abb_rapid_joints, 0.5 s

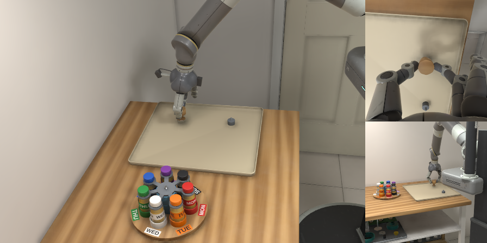R joints 7 54 -14 87 7 36 69, 694 -195 61, 16 -9 -98, -26 -96 4, 34, tips 0 -30 175, 30 109 169, 0 27 177, -30 107 171. Torso joints 882. Camera 649 1055 864, 3 -82 -57, -100 2 -8
MoveAbsJ [6.7,53.8,-13.5,87.3,7.2,35.5,68.6], vmax, fine, tool0;
g_MoveTo 33.6;
Set_thumb [0.0,-29.9,175.4];
Set_index [30.3,109.4,169.0];
Set_middle [0.0,27.1,177.3];
Set_ring [-30.3,106.8,171.1];
Set_torso [881.8];

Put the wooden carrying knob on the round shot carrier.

MoveAbsJ [-1.2,47.7,-14.9,90.6,4.6,38.6,70.0], vmax, fine, tool0;
g_MoveTo 18.8;
Set_thumb [0.0,-15.5,170.8];
Set_index [30.3,97.9,174.7];
Set_middle [0.0,6.1,170.4];
Set_ring [-30.3,108.6,169.8];
